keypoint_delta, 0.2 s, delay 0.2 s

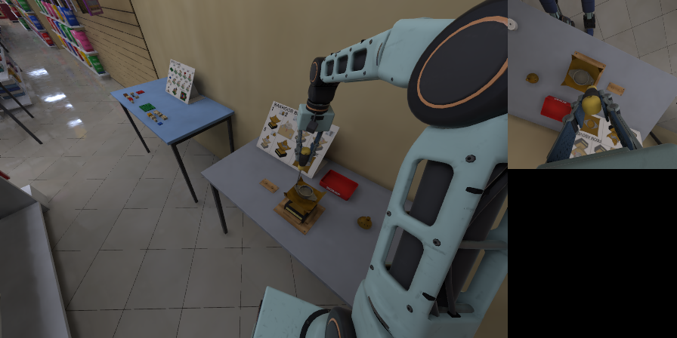R 184 431 489, 0 100 -1, -100 0 8, 31. Base. Camera 749, 0 72 70, 100 0 0

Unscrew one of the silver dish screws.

R501500500470500471529500534 B500500500
